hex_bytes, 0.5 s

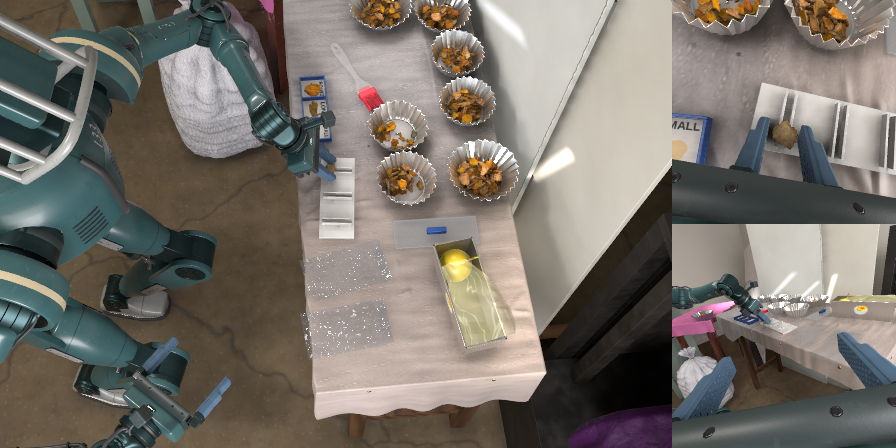R -220 1321 378, 60 7 80, 80 -7 -60, 110. L 4 1449 840, 54 84 -1, -2 0 -100, 32. Base. Camera 1471, 1 90 44, 100 -1 0

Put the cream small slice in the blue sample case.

800800800800800800000800800800800800800C92800800800
